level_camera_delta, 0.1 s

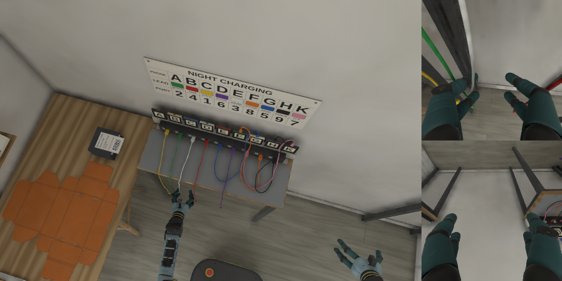R 509 1171 0, 16 82 55, -96 0 28, 112, tips 19 -66 131, 19 66 131, -19 66 131, -19 -66 131. L -143 1643 286, 14 50 85, 99 1 -16, 44, tips 19 30 131, 19 -30 131, -19 -30 131, -19 30 131. Base. Camera 2227, 0 94 33, 100 0 0

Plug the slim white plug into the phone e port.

R500500500500500500500t500500500i500500500m500500500r500500500 L508503495497505500492t500495500i500506499m500506499r500494499 B500500500
